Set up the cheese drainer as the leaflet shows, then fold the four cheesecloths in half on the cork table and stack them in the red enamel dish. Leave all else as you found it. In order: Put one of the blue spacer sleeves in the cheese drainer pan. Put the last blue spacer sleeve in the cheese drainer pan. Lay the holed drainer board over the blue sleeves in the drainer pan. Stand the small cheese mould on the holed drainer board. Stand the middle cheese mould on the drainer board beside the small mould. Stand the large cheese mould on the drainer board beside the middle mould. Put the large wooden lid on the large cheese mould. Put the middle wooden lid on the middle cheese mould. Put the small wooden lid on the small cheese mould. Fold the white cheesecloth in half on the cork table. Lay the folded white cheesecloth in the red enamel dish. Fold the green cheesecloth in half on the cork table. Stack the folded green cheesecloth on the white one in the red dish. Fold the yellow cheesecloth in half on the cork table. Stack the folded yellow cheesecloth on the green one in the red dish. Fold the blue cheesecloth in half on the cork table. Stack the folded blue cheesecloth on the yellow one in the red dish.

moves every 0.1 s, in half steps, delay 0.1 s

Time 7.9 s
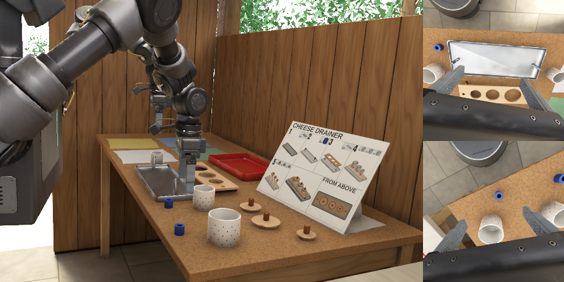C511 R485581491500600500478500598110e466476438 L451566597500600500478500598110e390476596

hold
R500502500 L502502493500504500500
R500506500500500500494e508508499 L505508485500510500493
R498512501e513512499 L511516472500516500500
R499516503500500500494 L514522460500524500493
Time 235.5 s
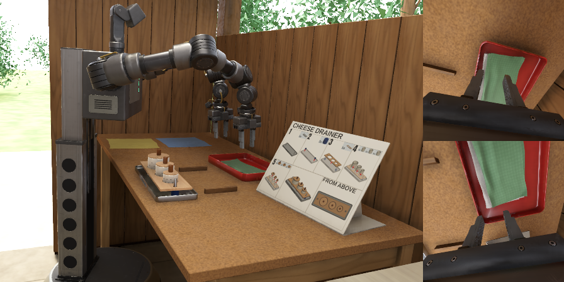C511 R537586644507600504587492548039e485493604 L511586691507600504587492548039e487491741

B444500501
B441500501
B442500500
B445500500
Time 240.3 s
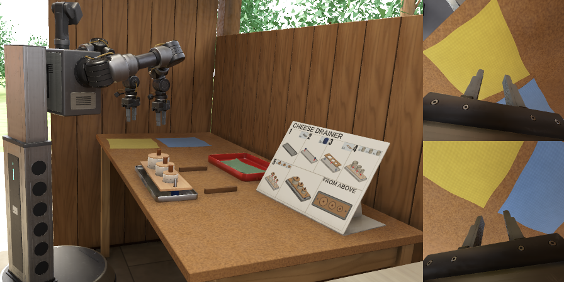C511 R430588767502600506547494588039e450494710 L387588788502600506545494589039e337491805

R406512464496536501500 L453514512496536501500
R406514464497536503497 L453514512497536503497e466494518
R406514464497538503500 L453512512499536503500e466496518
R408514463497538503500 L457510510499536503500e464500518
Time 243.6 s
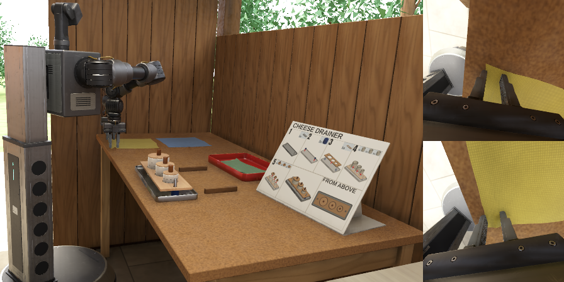C511 R375618745500600500592500539026e426518731 L357618796500600501592500539026e314514821

R508506503 L505504502
R508506503500500500495 L505506502498500501496
R510506503 L508506503
R507506502500500500496 L508506503500500500496
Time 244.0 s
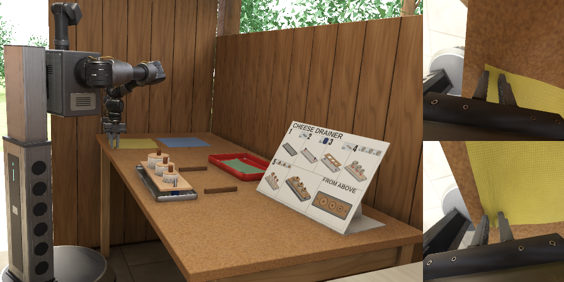C511 R376618745500600500592500539019e426518731 L358618796499600500592501539019e315514821

R508506503 L508506503
R508506503499500498496 L506506504499500498496
R510506503 L506506504
R510506503500500500497 L506506504500500500497
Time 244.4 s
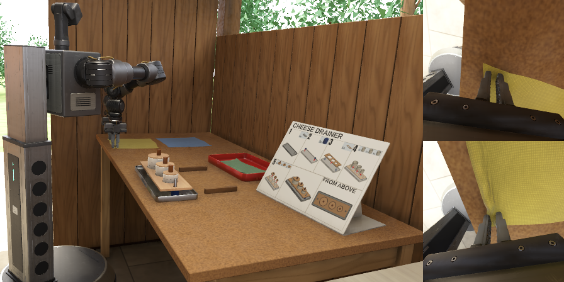C511 R376618745500600500592500539012e427518731 L359618796500600500592500539011e315514820

R510506503 L508506503
R510506503500500500497 L508506503500500500497
R510506503 L508506503
R507506502499500498505 L506506504500500500507
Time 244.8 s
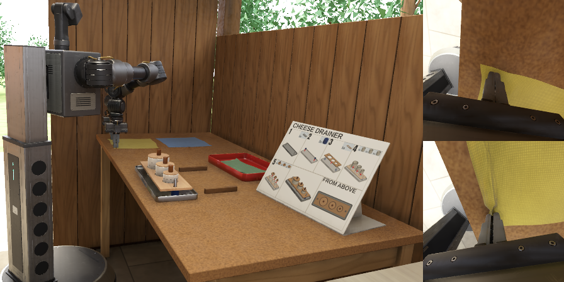C511 R377618746499600500592500539003e428518730 L360618796500600500592500539000e316514820

R507506502499500498495
L503506503500500500495
hold
hold
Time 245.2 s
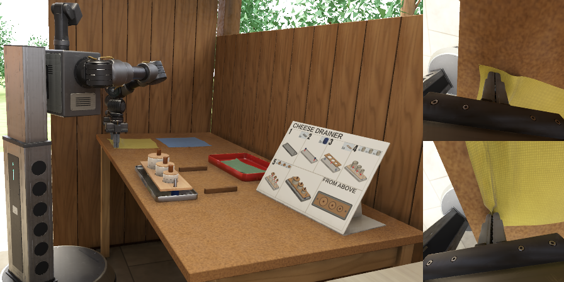C511 R377618746500600500592500539002e428518730 L360618797500600500592500539000e316514820

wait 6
L501500502
L501494502500500500514
L501490502
L500486500500500500530
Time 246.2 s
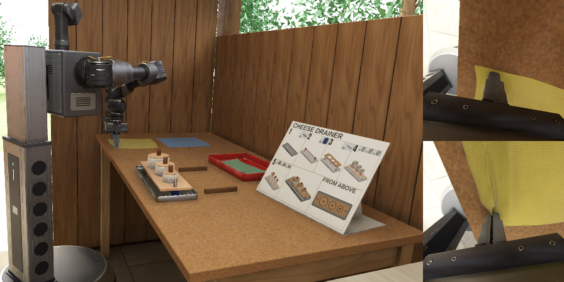C511 R378618746500600500592500539002e428518730 L360617797500600500592500539000e316514820

L499490498
L499494498500500500516
hold
hold
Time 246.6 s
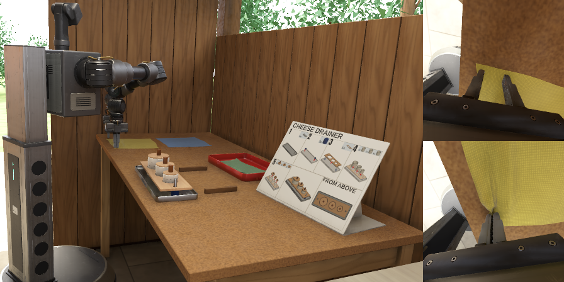C511 R378618746500600500592500539002e428518730 L360615797500600500592500538042e315512820

hold
hold
hold
L503502501
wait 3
L496504495
